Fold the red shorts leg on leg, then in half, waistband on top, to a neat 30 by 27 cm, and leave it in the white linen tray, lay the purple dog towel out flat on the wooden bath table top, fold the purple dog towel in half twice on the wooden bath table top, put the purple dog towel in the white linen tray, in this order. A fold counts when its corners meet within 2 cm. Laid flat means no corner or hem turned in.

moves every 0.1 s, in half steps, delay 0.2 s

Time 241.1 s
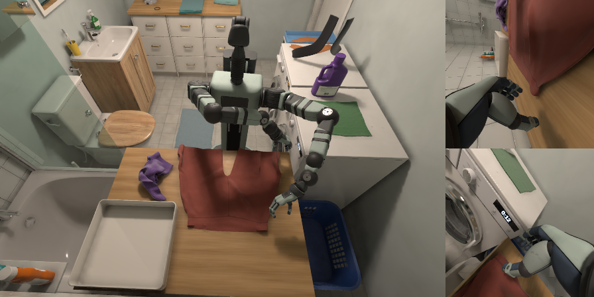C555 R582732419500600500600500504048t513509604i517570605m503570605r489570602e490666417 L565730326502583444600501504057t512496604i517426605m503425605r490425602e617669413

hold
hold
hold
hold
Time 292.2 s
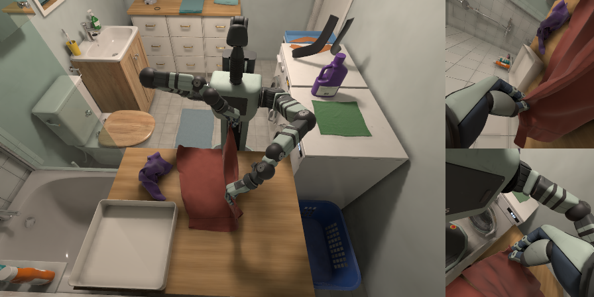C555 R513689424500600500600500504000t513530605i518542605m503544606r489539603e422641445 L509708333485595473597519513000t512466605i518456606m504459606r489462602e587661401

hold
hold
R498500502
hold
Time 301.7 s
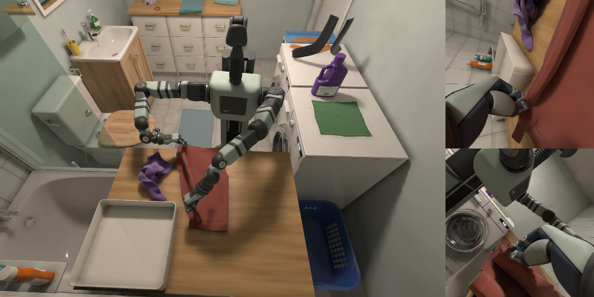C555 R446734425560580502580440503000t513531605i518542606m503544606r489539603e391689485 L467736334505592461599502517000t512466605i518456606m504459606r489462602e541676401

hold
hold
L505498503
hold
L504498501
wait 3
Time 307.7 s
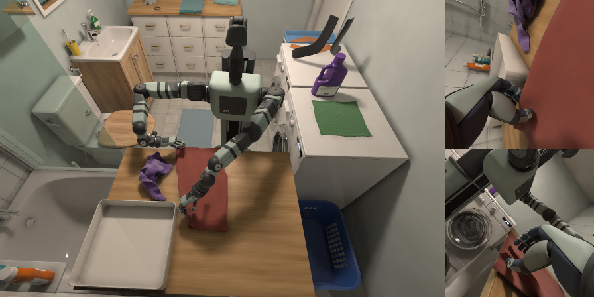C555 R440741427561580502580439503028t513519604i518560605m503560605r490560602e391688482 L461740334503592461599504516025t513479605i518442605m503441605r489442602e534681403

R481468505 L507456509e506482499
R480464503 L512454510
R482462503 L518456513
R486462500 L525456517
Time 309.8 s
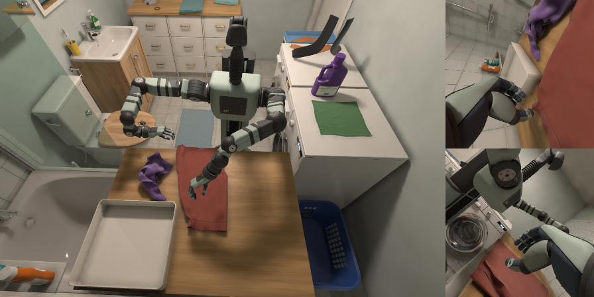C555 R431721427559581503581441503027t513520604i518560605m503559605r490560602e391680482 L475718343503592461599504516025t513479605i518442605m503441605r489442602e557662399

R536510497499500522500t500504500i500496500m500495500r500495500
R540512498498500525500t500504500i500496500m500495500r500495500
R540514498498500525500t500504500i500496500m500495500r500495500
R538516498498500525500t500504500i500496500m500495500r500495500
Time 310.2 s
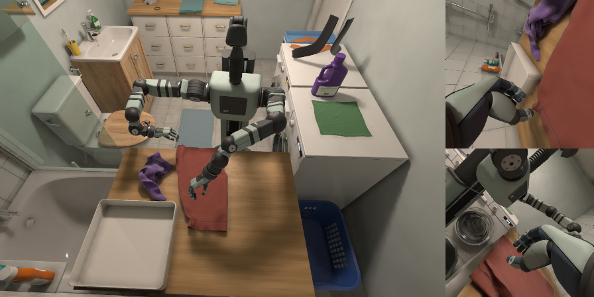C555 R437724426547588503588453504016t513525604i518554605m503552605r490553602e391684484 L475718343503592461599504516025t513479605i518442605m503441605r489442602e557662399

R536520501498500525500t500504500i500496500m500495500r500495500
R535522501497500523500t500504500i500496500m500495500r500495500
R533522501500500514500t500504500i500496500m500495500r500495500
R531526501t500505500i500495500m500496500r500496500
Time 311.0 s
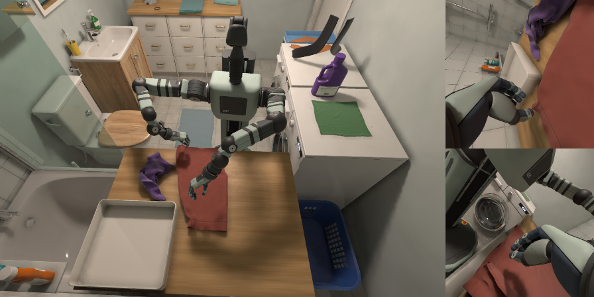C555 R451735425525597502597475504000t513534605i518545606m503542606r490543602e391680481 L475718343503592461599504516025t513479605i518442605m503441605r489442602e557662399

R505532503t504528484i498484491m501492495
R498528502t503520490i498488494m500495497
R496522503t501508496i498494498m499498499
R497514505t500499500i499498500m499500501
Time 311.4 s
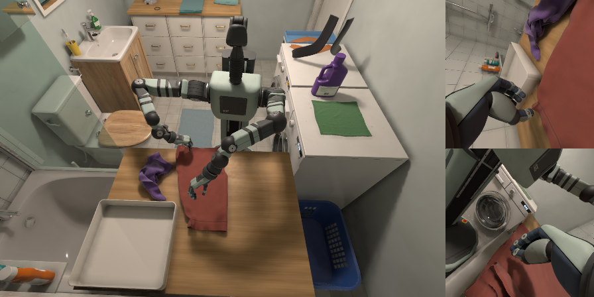C555 R453742425525597501597475505000t513541602i519542605m505540604r490542602e391680479 L475718343503592461599504516025t513479605i518442605m503441605r489442602e557662399

R500506502t500498500i500498500
Rt500498500i500498499
Ri500498499
hold
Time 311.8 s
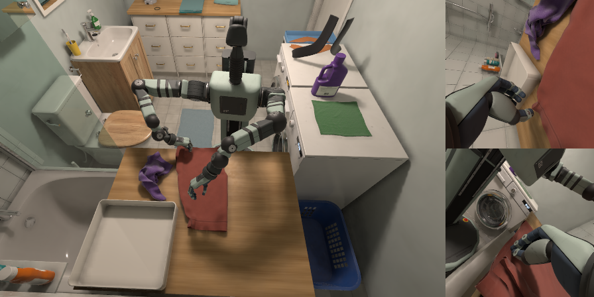C555 R452745425525597501597475505000t512538603i519544606m503541605r490542602e391680479 L475718343503592461599504516025t513479605i518442605m503441605r489442602e557662399

R501498504
R496498503
R494500503
R488500504
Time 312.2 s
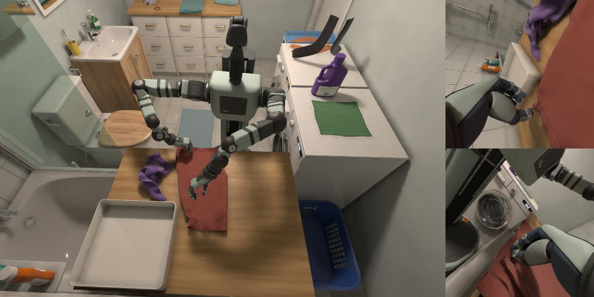C555 R452745425525597501597475505000t512537603i519544606m503540605r490542602e391680479 L475718343503592461599504516025t513479605i518442605m503441605r489442602e557662399

R484500504
R481502505
R477502506t500501500m500499500r500498500
R476500504t502516493i498490495m501494497r500496500
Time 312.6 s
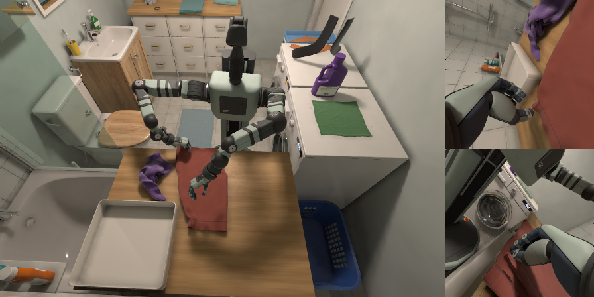C555 R449746425525597501597475505000t512537603i519544606m503540605r490542602e391682481 L475718343503592461599504516025t513479605i518442605m503441605r489442602e557662399

R476500504t505530482i497481490m501489494
R476500504t506536473i497476486m501487492
R476500504t507535475m501487492
R476500504t507532476i497477486
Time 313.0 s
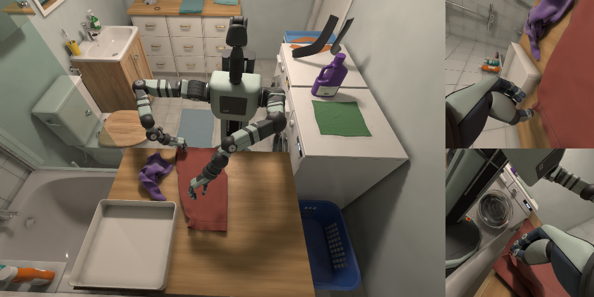C555 R443746426525597501597475504000t512542602i518543605m504539605r490539602e391683482 L475718343503592461599504516025t513479605i518442605m503441605r489442602e557662399

R476498504
R476498504
R476498504
R476498504
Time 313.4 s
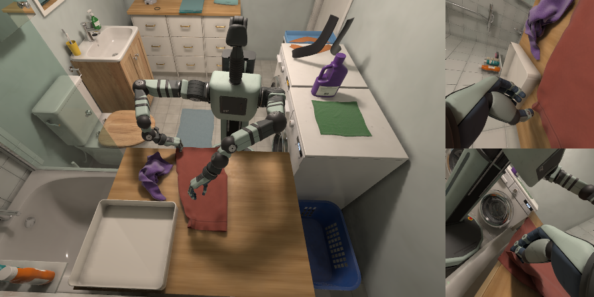C555 R437746426525597501597475504000t512545601i518541604m503539605r490539602e391683482 L475718343503592461599504516025t513479605i518442605m503441605r489442602e557662399

R476496504
R476492504
R478488503
R486484502
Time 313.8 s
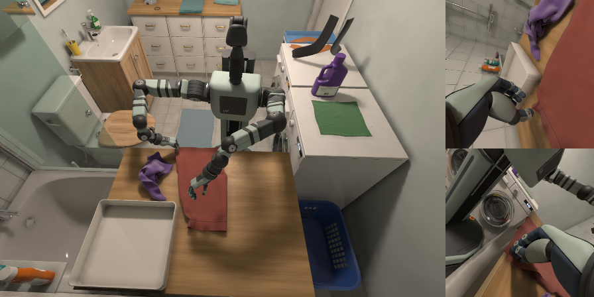C555 R431746426525597501597475504000t512546600i518541604m503539605r490538602e391682482 L475718343503592461599504516025t513479605i518442605m503441605r489442602e557662399

R492482501
R494480501
R494480501
R496478501
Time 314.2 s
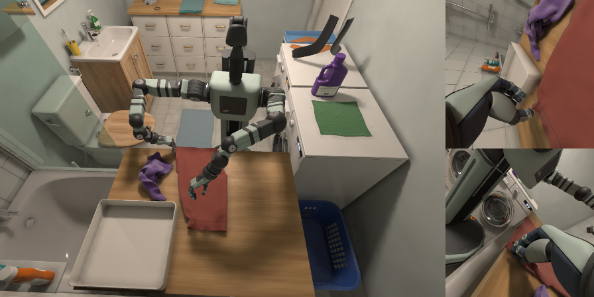C555 R428743426525597501597475504000t512547600i518540604m503539605r490538602e391681482 L475718343503592461599504516025t513479605i518442605m503441605r489442602e557662399

R498474498t506525481i498481489m501491493r500504500
R498472498t506523484i498483490m501492494
R498470498t504518487i499486493m501494495r500503500
R500470498t502512492i499489496m500495497
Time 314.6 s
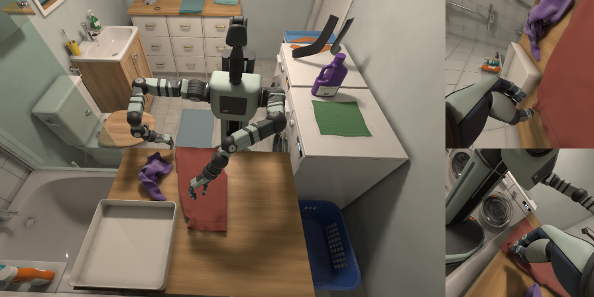C555 R427738426525597501597475504000t512547600i518540604m504539605r490540602e391679482 L475718343503592461599504516025t513479605i518442605m503441605r489442602e557662399

R502474498t501504496i501493499m499497499
R502480498t500497499i503498499m499499500
R502484500t500492501i504501500m501501501
hold
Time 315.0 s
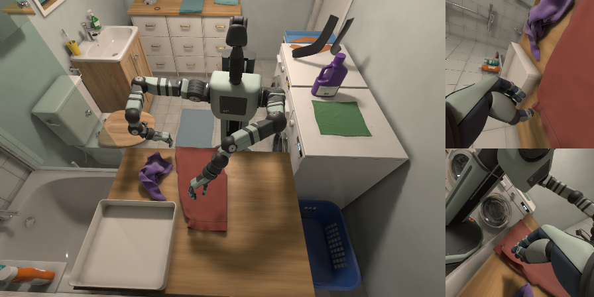C555 R426732425525597501597475505000t511546599i518542605m502539605r490542602e392677481 L475718343503592461599504516025t513479605i518442605m503441605r489442602e557662399

R502496502m500502501
Rt498496501i501502501
hold
hold
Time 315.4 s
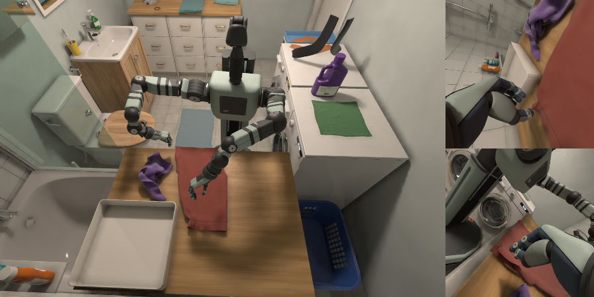C555 R426731424525597501597475505000t512542599i520541605m503538605r490542602e392676481 L475718343503592461599504516025t513479605i518442605m503441605r489442602e557662399

R505502503500500502500t497496501
R510504500
R514508500501500504500i501502501
R518510499
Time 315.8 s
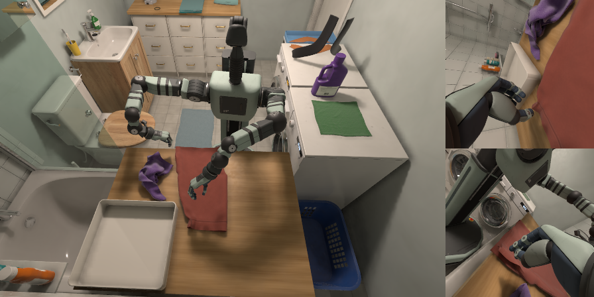C555 R427731424524597501597476504000t512542599i520542606m503538604r490542602e392676481 L475718343503592461599504516025t513479605i518442605m503441605r489442602e557662399

R520514501499500506500t497495501
R520516501499500506500
R518518501499500506500m500502501
R516518502499500506500t497496501
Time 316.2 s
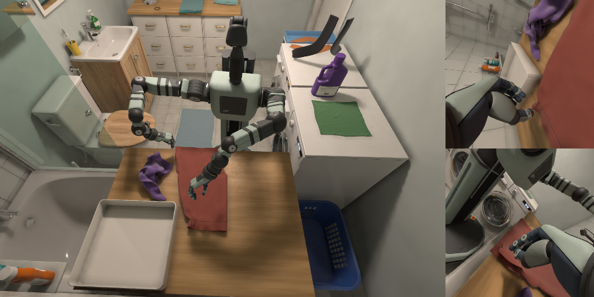C555 R431735424520598501598480505000t512542598i521544606m503538604r490542602e392677481 L475718343503592461599504516025t513479605i518442605m503441605r489442602e557662399

R512518502499500506500
R510520502499502506500i500499500
R509522503
R505522505
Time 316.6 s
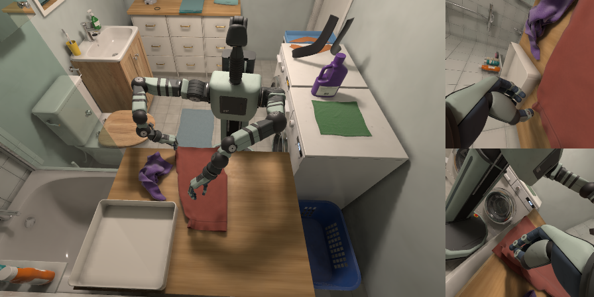C555 R433739424516599501599484504000t512542598i522544606m503538604r490542602e391678481 L475718343503592461599504516025t513479605i518442605m503441605r489442602e557662399

R505522507t496497502i499499500
R505522509t498503500i498495498m500497500r500496500
R505518509t501518492i496485494m501493497
R506516511t504529481i496478488m502489493
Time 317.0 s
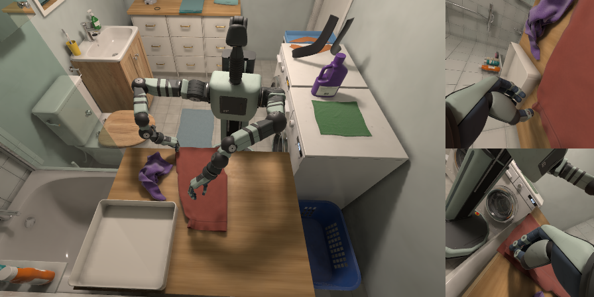C555 R434745425515599500599485504000t512542598i521543606m503538604r490541602e391680481 L475718343503592461599504516025t513479605i518442605m503441605r489442602e557662399

R505512509t505530479i498477486m502489492
R503506508t507529479i502478486m502487491
R503504506
R501504504t507526480i499480488
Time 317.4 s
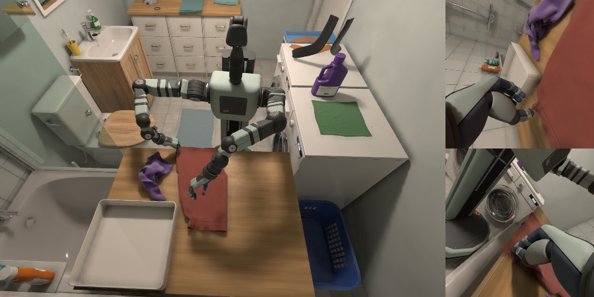C555 R434747426515599500599485504000t511547598i517539604m503538605r490538602e391682482 L475718343503592461599504516025t513479605i518442605m503441605r489442602e557662399

hold
hold
Rt507526481i498481488
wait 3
R501492504
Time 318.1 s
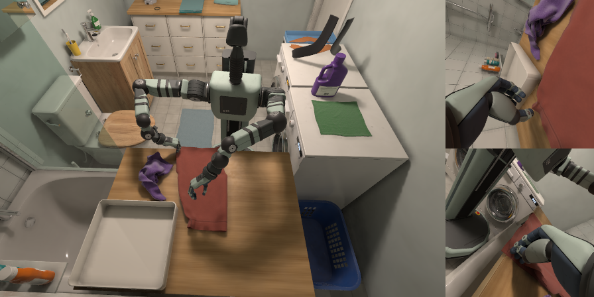C555 R435747426515599500599485504000t511549599i518538603m503538604r490538602e391682482 L475718343503592461599504516025t513479605i518442605m503441605r489442602e557662399

R499478504
R498464502
R498456502
R496454499
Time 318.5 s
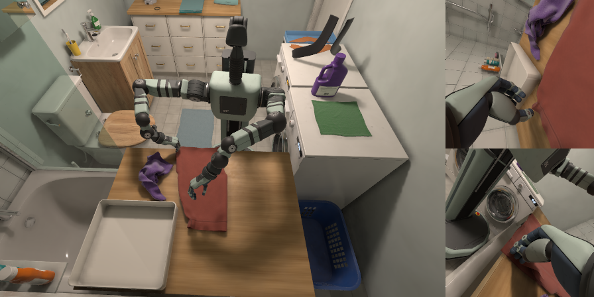C555 R434743426515599500599485504000t511550598i518538603m503538605r490538602e391682483 L474718343503592461599504516025t513479605i518442605m503441605r489442602e557662399

R491454495
R486456490
R484460486t506519486i498485491m501493494r500504500
R484468486t505514491i498488494m501494496
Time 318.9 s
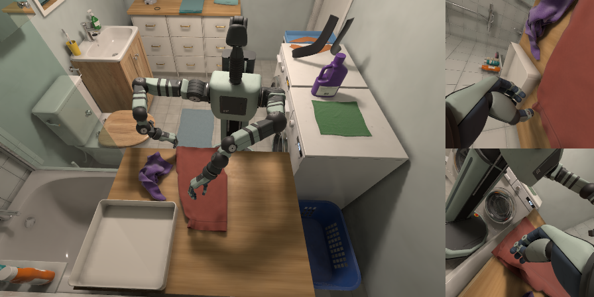C555 R432733425516599500599484504000t511550598i518538603m503538605r490538602e391679482 L475718343503592461599504516025t513479605i518442605m503441605r489442602e557662399

R488474490t503510495i499490494m500495496
R495486495t502505498i500493495m500496497
R500494500t501498503i501497497m500499499
Rt500489506i501503500m501502501
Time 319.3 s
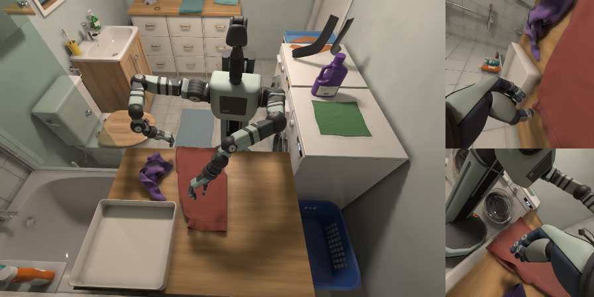C555 R429728422515599500599485504000t511550599i517540604m502539604r490542602e392674480 L475718343503592461599504516025t513479605i518442605m503441605r489442602e557662399

Rt499487506i500507502
Rt499489504
Rt498488504i500503501m500503501
hold
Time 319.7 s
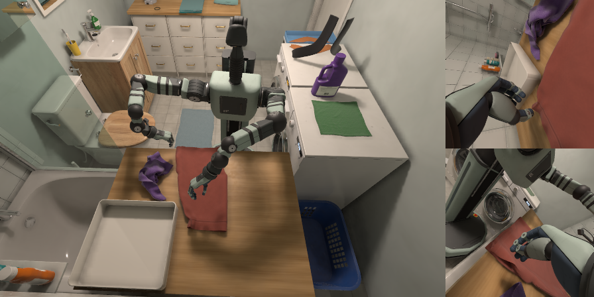C555 R429728422515599500599485504000t512548602i520541602m503539604r490542602e392673480 L475718343503592461599504516025t513479605i518442605m503441605r489442602e557662399

Rt498489504i501502501
hold
Rt497489503i501502501
Ri501502501
hold
Ri501502501
R502496500t496488503i502502501m500503501r500501500 Lt500503500i500498500m500498500r500498500
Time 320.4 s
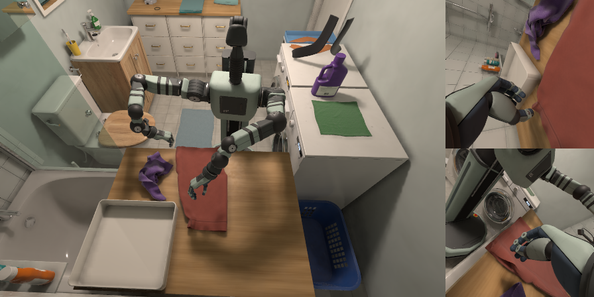C555 R429728422515599500599485504000t512547601i520541603m503539604r490542602e392673480 L475718343503592461599504516025t513479605i518442605m503441605r489442602e557662399

R503490493500504502500t496479505i502511503m499512503r499510502 L508498501500496502500t500506500i500494500m500494500r500494500
R506482487500510502500t496468505i503522503m499525503r499522501 L514498500502492502500t500509500i500491500m500491500r500491500
R511474478500518502500t495460503i501529501m499528502r500524500 L520498499505486503500t500511500i500489500m500490500r500489500
R514468470500524502500t498471500i499522499m501522499 L524498498507482505500
R514464461500526502500t501485499i498512499m501512499r501511499 L528498498509478505500m500496500
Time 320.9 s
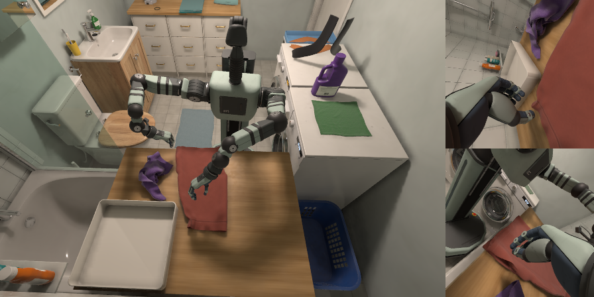C555 R429726419515599500599485499015t510527606i523556606m502555606r489556604e393672480 L476718343504593463598505521038t513486605i518435605m503435605r489435602e559662399

R516464455500528502500t502495499i498504500r500506499e500498488 L530498496509476503500
R517466453500530502500i498501500e500502486 L529498494509476505500
R519470451500532502500t502500499i498500500 L529498494509476505500
R521474448498532502500i498499500 L529498492509476505500
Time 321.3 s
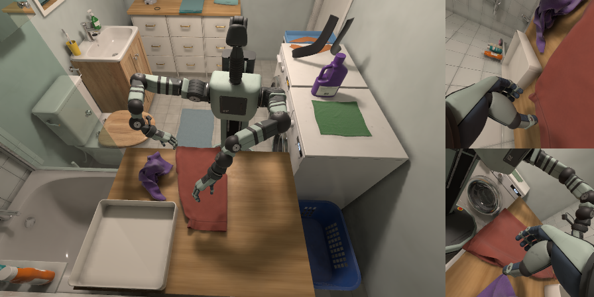C555 R432719411513599498597487481052t510507605i521572605m503571605r490570602e393672479 L482718342506595468593506535050t512492605i518429605m503429605r489429602e561661399

R521476448498530502500 L525496492509476505500
R520480446500530502500 L525498490511476504500
R522484444500530502500i499500500 L523498489511476504500
R522490442498532502500t501500500 L521500489509476505500
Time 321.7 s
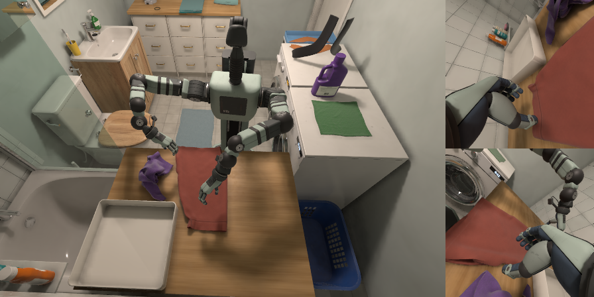C555 R436713398511599496589489456052t511507604i519571605m503571605r489571602e394667474 L488718340508597478584506554050t512492605i518429605m503429605r489429602e564661399

R524492442498530502500 L519500491509476503500
R524496442500526502500 L517498491509480503500
R523500440502524502500 L515498490507482503500
R527504435503520504500 L514504486505484503500
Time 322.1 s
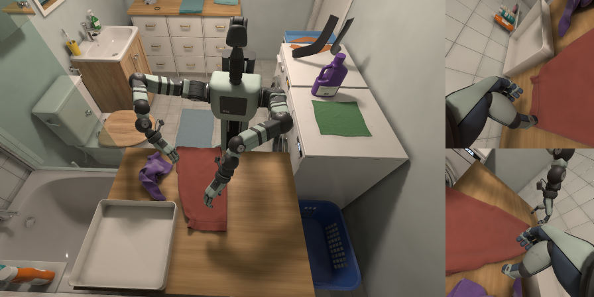C555 R441711385508600494577490437052t512507604i518571605m503571605r489571602e398662466 L492718337508599486572504569050t512492605i518429605m503429605r489429602e562662399

R528506433503518504500 L514508484505486503500
R528510431503518504500 L516510483505488503500
R528514431503518504500 L513512482504488501500
R530516429503518504500 L513514480506486501500
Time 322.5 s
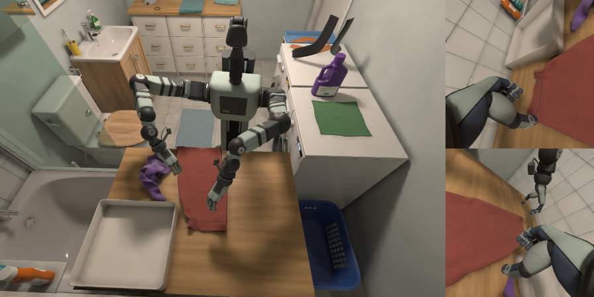C555 R446712370505600496567494426052t512507604i518571605m503571605r489571602e405656453 L494719334507599491564502577050t512492605i518429605m503429605r489429602e561663398

R529520427503520504500 L511516478507486503500
R531524425503520504500 L513520476505486503500
R533528422502518502500 L513522476504486501500
R534532420502518502500 L510522474504486501500
